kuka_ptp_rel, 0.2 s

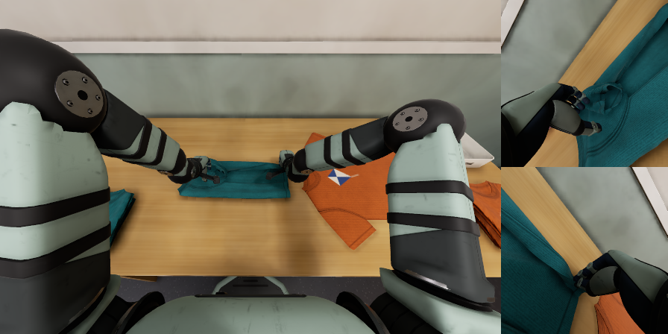R joints 120 14 31 109 30 40 -5, 576 -133 26, 28 0 -96, 96 0 28, 0, tips 11 35 103, 18 38 104, 3 41 106, -11 38 102. L joints 142 -3 6 125 5 24 6, 500 167 65, 8 0 -100, -100 1 -8, 37, tips 11 -15 106, 19 -64 104, 3 -65 105, -10 -64 102. Torso joints 658. Base. Head 0 52. Camera 129 0 584, 61 0 -79, 0 -100 0

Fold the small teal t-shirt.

L: PTP_REL {A1 -0.15, A2 1.00, A3 -0.84, A4 -4.46, A5 -0.93, A6 -7.16, A7 -1.82}
L: GRIP(36.9)
L: SET_thumb({thumb_x 0.8, thumb_y -0.4, thumb_z -1.0})
